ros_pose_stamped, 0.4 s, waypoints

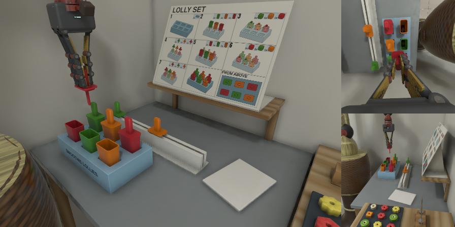R 385 64 248, 1 -2 -100, -100 10 -1, 12. Camera 74 -431 394, 75 51 -42, 57 -82 1
pose: {position: {x: 0.3845, y: 0.0640, z: 0.2483}, orientation: {x: 0.672, y: -0.741, z: 0.011, w: 0.004}}
gripper: {position: 0.0118}

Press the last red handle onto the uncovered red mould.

pose: {position: {x: 0.3594, y: 0.1169, z: 0.2027}, orientation: {x: 0.674, y: -0.739, z: 0.003, w: 0.002}}
gripper: {position: 0.0069}
